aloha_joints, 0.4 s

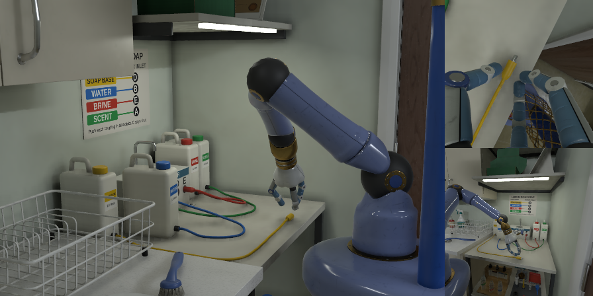R joints -32 49 -76 127 55 31 101, 376 -279 937, 2 -45 -89, -100 -4 0, 22, tips 0 -36 146, 8 5 146, -9 6 147. Torso joints 549. Camera -163 1237 1389, 45 -88 -17, -89 -45 -1
[-0.554, 0.855, -1.324, 2.224, 0.963, 0.535, 1.754, 0.15, 0.000, -0.036, 0.146, 0.008, 0.005, 0.146, -0.009, 0.006, 0.147, 0.549]

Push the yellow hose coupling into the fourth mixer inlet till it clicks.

[-0.547, 0.861, -1.307, 2.231, 0.977, 0.522, 1.756, 0.15, 0.000, -0.037, 0.147, 0.008, 0.005, 0.146, -0.009, 0.005, 0.146, 0.549]
